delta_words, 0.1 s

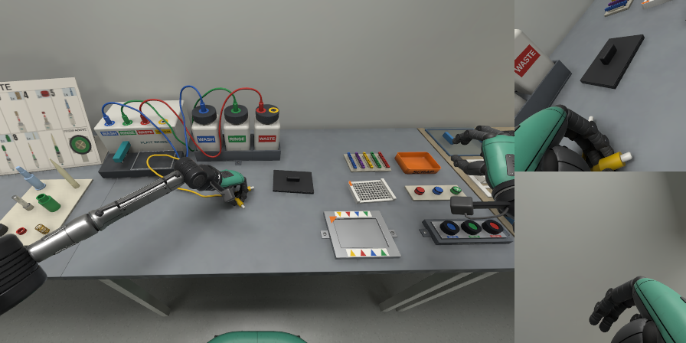R 450 311 358, 18 57 80, 12 -82 55, 22, tips 15 28 124, 24 65 125, 7 65 125, -10 40 66, -21 39 60. L -63 552 395, 6 100 -5, -65 1 -76, 8, tips 15 -35 124, 25 -58 125, 6 -58 124, -10 -41 59, -21 -40 54. Base. Head 0 43. Camera 566, 0 73 68, 100 0 0

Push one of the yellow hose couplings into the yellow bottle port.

R right 0t500500500i500500500m500501500r500500500l500500500 L left 1 up 10 near 1 tipleft 1 close 8t503476491i497512495m500510496r500499499l500499499 B500500500
